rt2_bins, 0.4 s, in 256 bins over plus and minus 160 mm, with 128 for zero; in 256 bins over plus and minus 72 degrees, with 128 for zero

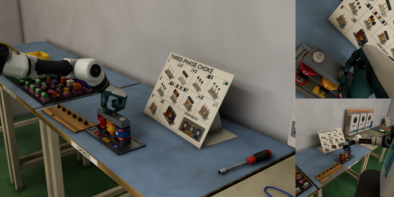R 388 -630 100, 0 0 -100, 96 -29 -1, 0, tips 17 36 106, 19 57 108, 7 44 64, -10 41 57, -22 41 51. Base. Camera -654 -1461 663, 78 51 -35, 54 -84 -1

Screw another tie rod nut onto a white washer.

0 127 129 128 128 128 74 255 128 128 128 128 128 128 128 128 128 128 128 128 128 128 128 128 128 128
